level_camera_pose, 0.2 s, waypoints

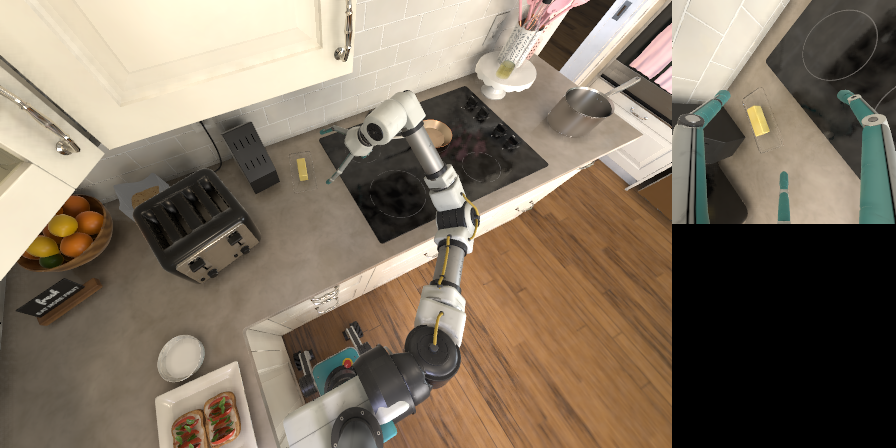R 7 691 589, -36 85 38, 57 53 -64, 175, tips 0 -96 200, 83 48 200, -83 48 200. Base. Camera 820, 0 90 44, 100 0 0
R502673397464585538557553436175t500500500i500500500m500500500 B500500500

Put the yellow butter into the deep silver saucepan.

R486679395468590531560544433175
